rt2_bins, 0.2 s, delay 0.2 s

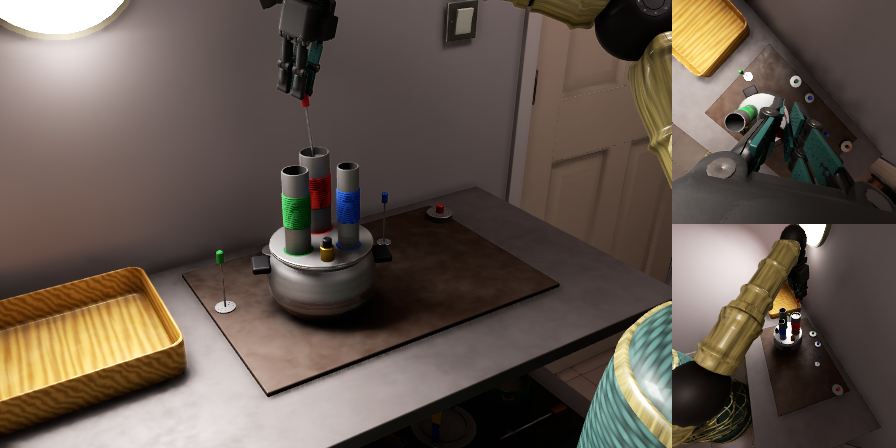R 828 -43 401, 23 7 -97, 29 -96 0, 12. Base. Camera -68 653 702, 67 -59 -45, -66 -75 -2

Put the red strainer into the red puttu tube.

0 123 127 102 132 118 128 254 128 128 128
